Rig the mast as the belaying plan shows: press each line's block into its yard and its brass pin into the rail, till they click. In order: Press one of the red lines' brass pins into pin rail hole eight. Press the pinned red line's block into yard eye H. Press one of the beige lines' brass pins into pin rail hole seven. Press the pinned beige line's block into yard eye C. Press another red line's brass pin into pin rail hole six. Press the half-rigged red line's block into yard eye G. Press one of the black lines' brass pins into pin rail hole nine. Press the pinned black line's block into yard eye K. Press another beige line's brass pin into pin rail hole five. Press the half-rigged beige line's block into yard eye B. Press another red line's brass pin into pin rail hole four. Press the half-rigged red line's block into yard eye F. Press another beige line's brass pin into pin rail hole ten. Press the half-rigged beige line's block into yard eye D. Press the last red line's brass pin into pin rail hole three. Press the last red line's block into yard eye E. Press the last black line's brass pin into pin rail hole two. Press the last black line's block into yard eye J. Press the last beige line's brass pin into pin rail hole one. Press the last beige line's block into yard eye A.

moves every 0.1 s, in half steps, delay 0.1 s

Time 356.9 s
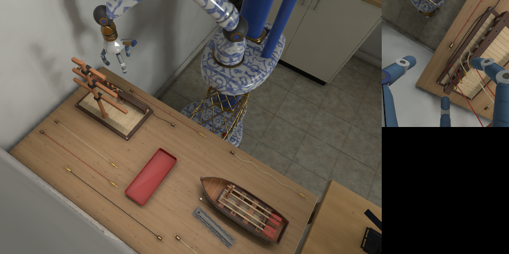C562 R433740460508600495447500415096t500439647i547527647m454526647e499643479

R543476457497534486500t500509500i490494500m510494500
R543474459497532488500t500509500i490494500m510494500
R542474461499532488500t500509500i490494500m511494500
R541476459499532486500t500510500i489494500m511494500
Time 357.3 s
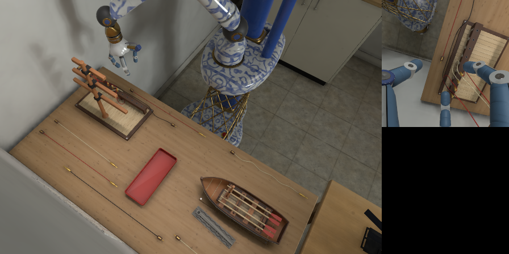C562 R443734450515598491426505433067t500452647i534519647m468518647e505638475

R541480457499534484500t500512500i489494500m511494500
R541486457501534486500t500512500i489494500m511494500
R540498461501532486500t500512500i494497500m505497500
R538514463501532484500t500512500i495497500m504497500
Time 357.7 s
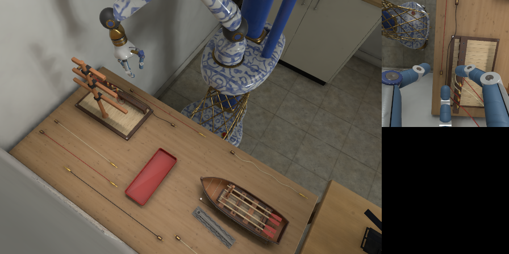C562 R452731441523597487413514454039t500467647i522513647m480512647e508636472

R534526466501532484500t500512500i497498500
R534536466503532486500t500508497i488493495m513493495
R536540466503532486500t500501500i499499500m501500500
R536542466503532484500t500504499i496498498m504498498
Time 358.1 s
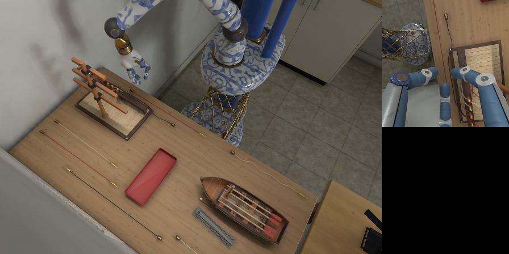C562 R460738433529594482406524476020t500478645i514508645m487508645e507637468

R534542466505532484500t500513496i487493493m512493493
R534542466505532484500t500501501i503502501m496502501
R534542466505530484500m493504503
R534542466505530484500
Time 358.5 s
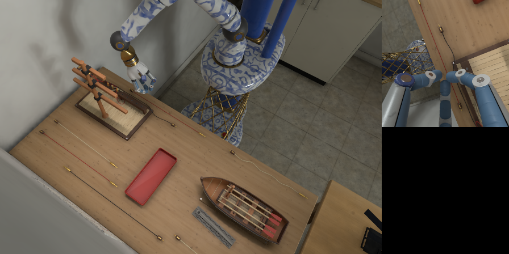C562 R467747426536591478407536499018t500481646i514508645m486508645e504640465

R534542466507532484500
R536542466507530482500
R534542466507530482500
R534542466507530482500
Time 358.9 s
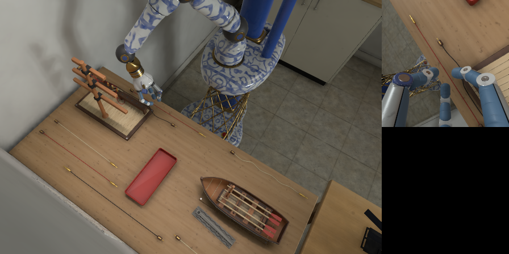C562 R475756418542587475414547521026t500479647i518511646m482510646e501645460

R534542468509528483500
R530538470507526484500
R524530474507522486500
R519522483505516490500
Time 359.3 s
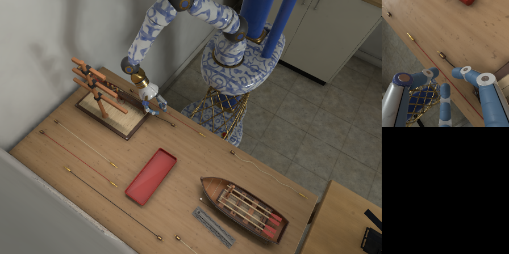C562 R481764412547583471426555539026t500479647i518511646m482510646e498650456

R513514489502510494500
R506506494
R500502498500502500500
R500500500
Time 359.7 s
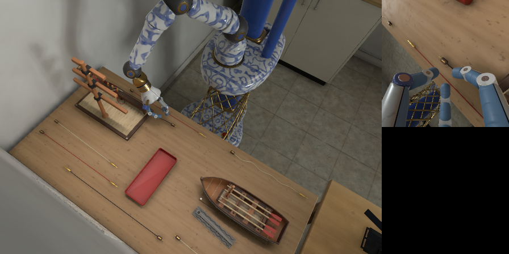C562 R483766410548582470430557543026t500479647i518511646m482510646e497651455

hold
R500500500
R508508497
R518520493500502500500
R529536486
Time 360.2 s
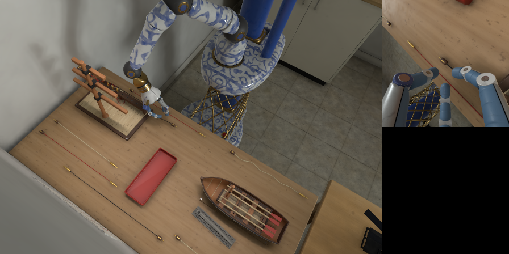C562 R484767410548583470430556544026t500479647i518511646m482510646e497651454

R537546482500502500500
R537546482500502500500
R533540484500502500500
R523532488
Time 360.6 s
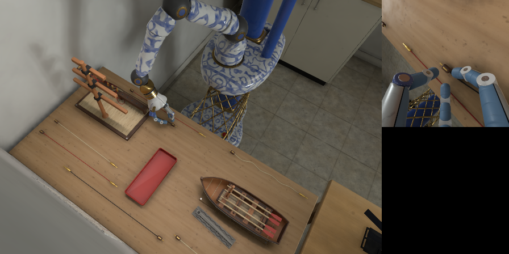C562 R491776406548582469431557545026t500479647i518511646m482510646e496656451

R515524491
R508516495
R502508498
R500504500
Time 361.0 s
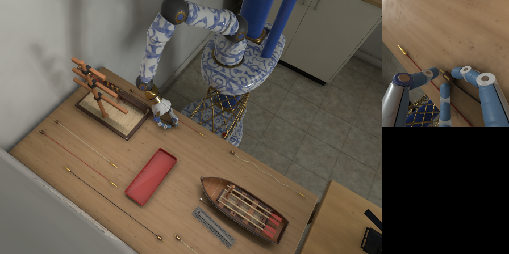C562 R494780405547582469431557545025t500479647i518509646m482509646e495658450

R500504500i501502501m499502501
hold
Ri501503502m499503502
Rt500503500i499502502m501502502
R502506500t500506500i497500501m503500501
R502510498i496499501m504500501
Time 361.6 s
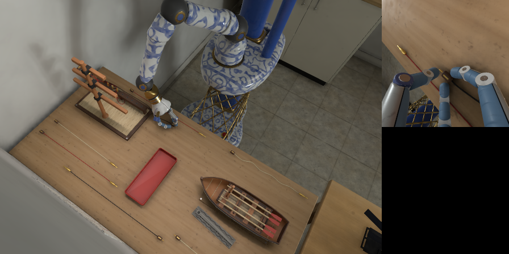C562 R494781405547583469431556545020t500482647i516507646m484507646e494658450

Rt500506500i496500501m505500501
Rt500506500i496501501m504501501
R502506500t500506500i501503501m500504501
Rt500501499i499503500m502503500
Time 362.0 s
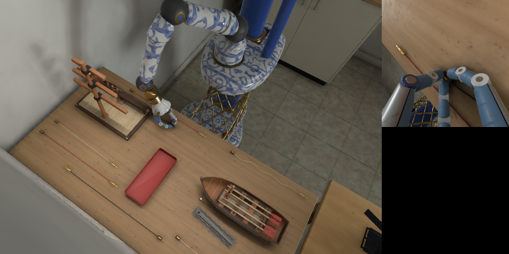C562 R494781405547582469431557545010t500489647i513505646m487504646e494658450

Rt500505496i492498496m509498496
Rt500505497i492498497m508499497
Ri491499497m508499497
Rt500505498i490499496m509499496
R500500500i489498496m510498496
R500496500t500506497i488497495m512497495
R500488500t500506497i487497494m513497494
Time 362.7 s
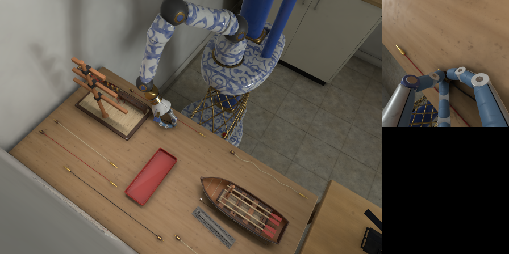C562 R494781405547582469431557545008t500490645i512504645m488504645e494658450

R500480500t500506497i486496493m514496493
R500468500i484495492m516495491e511478511
R500462500i483494490m517494490
R500466502t500504498i482494490m519494489
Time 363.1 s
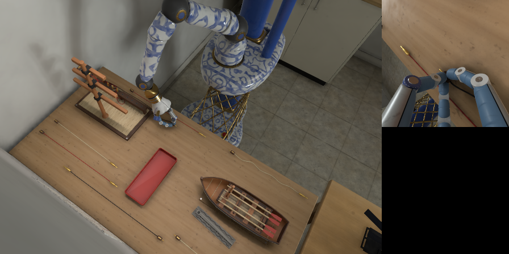C562 R494776405547583469431557545005t500494644i512504645m488503646e497654452

R502476500t500505498i481494489m520494489
R500486500t500505497i480494488m521494488
Rt500505497i479494487m521494487
hold
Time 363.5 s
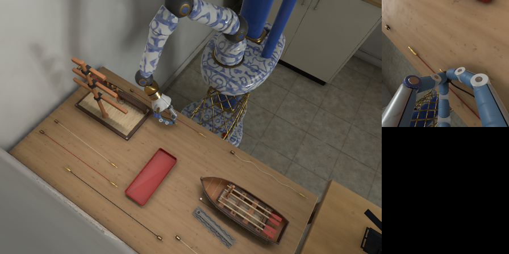C562 R494772405547583469431556545004t500495643i512504645m489503645e498651452

Rt500504498m522494487
Ri479495488m521495488
hold
Rm522496488
R500494500500502500500i478496488
R496482504502506500500t500503499
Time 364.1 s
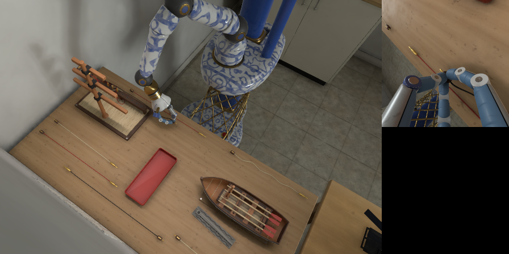C562 R494771405547582469431557545004t500495643i512504645m489504646e498651452

R493462511502512502500
R491440515502518502500m522496487
R487422521504524502500t500502499i478496488
R483404523504530502500
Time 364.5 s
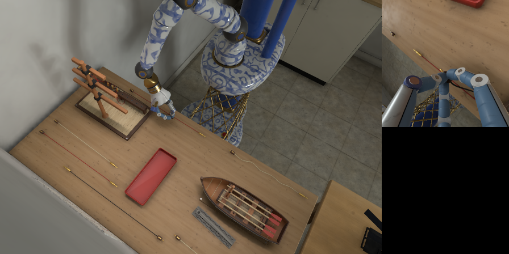C562 R491760408542584465437555555004t500495643i512504645m489504646e505642457

R482394525504532502500m523496487
R482392527504534502500t500501499i478496487
R482394527504534500500t500501500
R482392527502534500500
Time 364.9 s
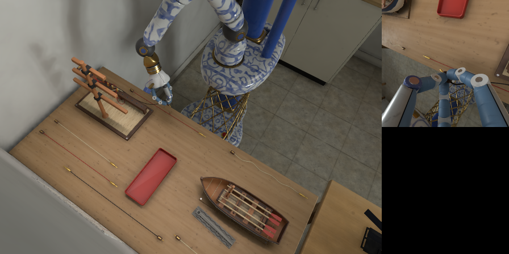C562 R488741412532585459449552569004t500495643i512505645m489504646e517631463

R482394527500532500500t500501500i477496487m523496486
R482392525500534500500
R482392525500534498500t500499500
R482396525498532498500m524497486
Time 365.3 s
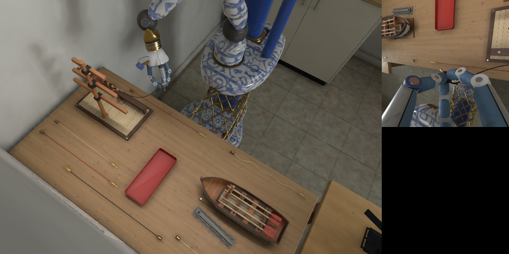C562 R483715418519586452470552580004t500495644i512505645m489504646e538621473

R476400528498532498500
R470408528498534498500
R456428529496534496500i477496486
R438450532494534496500
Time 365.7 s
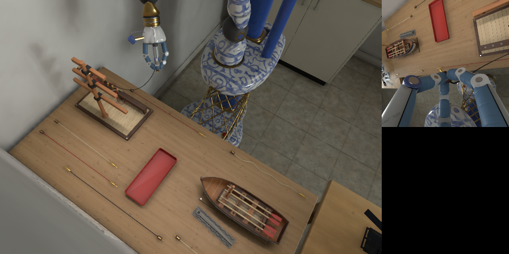C562 R476696424507584447492554584004t500494644i512505645m489504646e547618477

R422472535494532496500
R406488538494534498500
R400498539492534499500
R398502541490532497500
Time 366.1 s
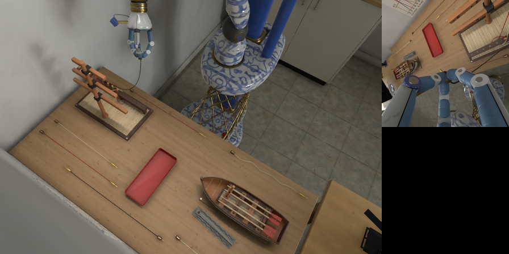C562 R458692432496581442513558581004t500494644i512504645m489504646e539620477

R396502541490532497500
R396504539490532497500
R398504539488532497500
R398504537488532497500
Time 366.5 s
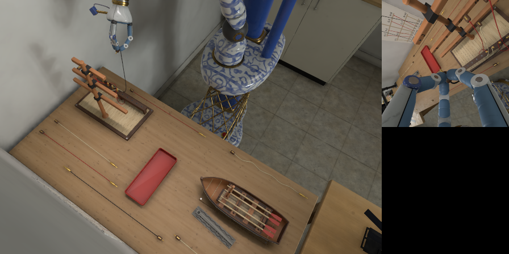C562 R436692440485577438533563571004t500494644i512504645m489504646e524625476

R404504530488530499500
R417506518490524499500
R432508501492518499500t500501500e456528507
R447512481496512500500
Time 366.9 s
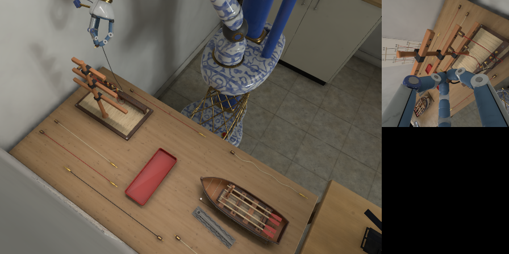C562 R418693444476573437546566559004t500494644i512504645m489504646e512632477

R462514472498506502500
R474512466498502502500
R480510471
R487506481
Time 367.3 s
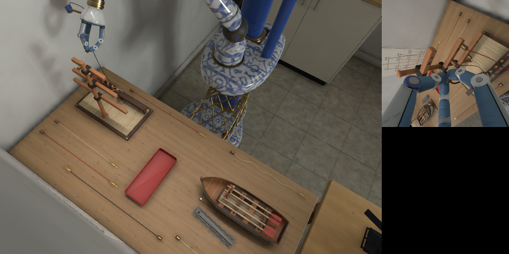C562 R411696438474573436547567557004t500495644i512505645m489504646e507636475

R493502490
hold
hold
hold
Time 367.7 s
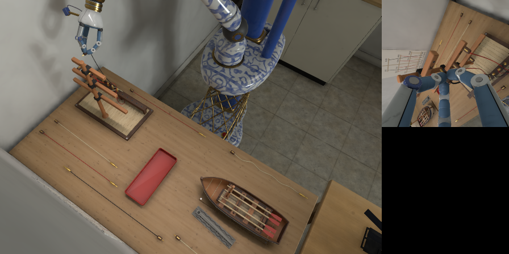C562 R410696437474572436547567557004t500495644i512505645m489504646e507636475

hold
hold
hold
hold
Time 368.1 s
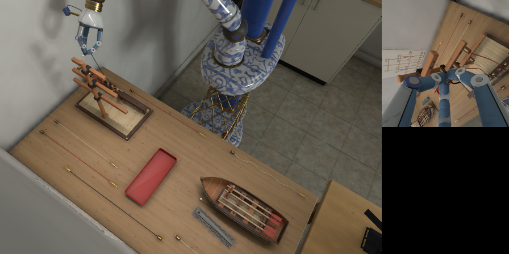C562 R410696437473572436547567557004t500495644i512505645m489504646e507636475

hold
hold
R497498492506500504500
R493498484511502509500
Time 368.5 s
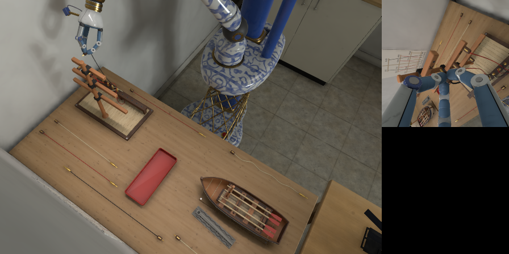C562 R410696436473573437546567558004t500495644i512505645m489504646e507636474

R491496479513504511500
R491496483513504509500
R491496487509502507500
R493498488
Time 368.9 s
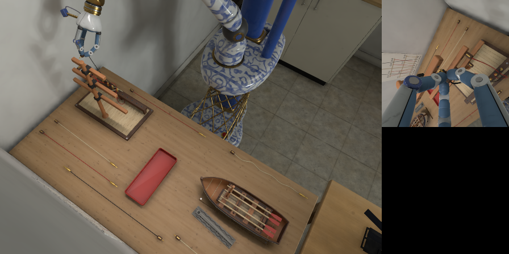C562 R408696433467576444543565563004t500495644i512505645m489504646e509635471

R496500494
R498500496498500498500
R496500498491500489500
R494502500484500477500
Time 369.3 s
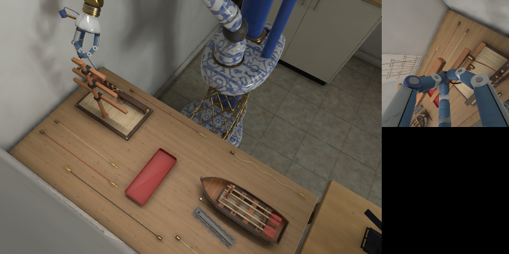C562 R407696432469575442545565561004t500495644i512505645m489504646e507637471

R492504501482500473500
R494504498482498475500
R500502496494500496500
R504502494505502518500
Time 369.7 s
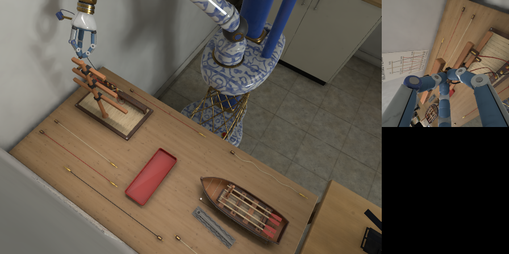C562 R406696432479573435554564555004t500495644i512505645m489505646e501642473

R505500490516500529500i476496486
R501498492520498523500
R498498494508500503500m524495485
R494500496493500486500
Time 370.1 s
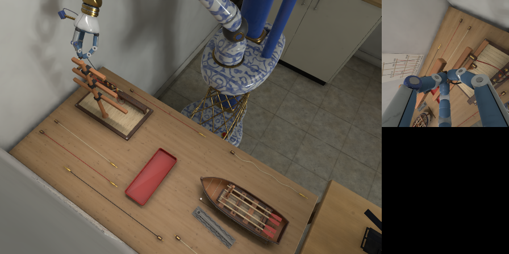C562 R407696431470575442545565561004t500495644i512506645m489505646e506637470

R492504499479500479500
R494506498473502482500
R498504494488502499500m524495486
R499502492505500516500
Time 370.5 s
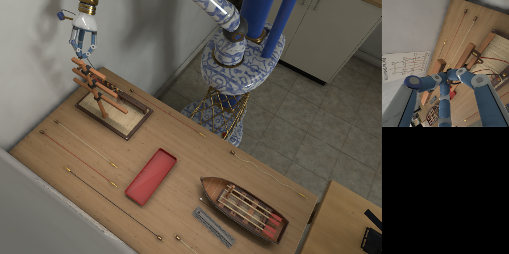C562 R406697431476570433553567552004t500495644i511506645m489505645e502641473

R501500490509500515500
R497500492505500508500
hold
R498502494
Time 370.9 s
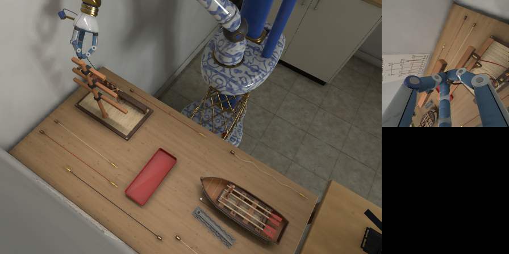C562 R406696431472571436548569555004t500495644i511506645m489505645e504639472

hold
hold
hold
hold
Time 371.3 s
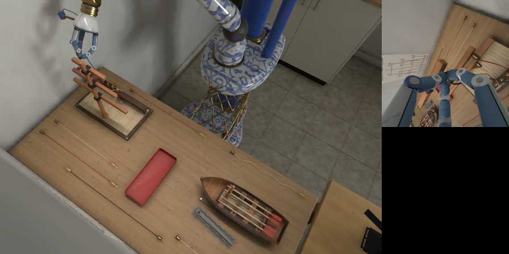C562 R406696431472571436548569555004t500495644i511506645m489505645e504639472

hold
hold
R499500490513500509500
R499500488521500515500t500502499i473492482m527493482
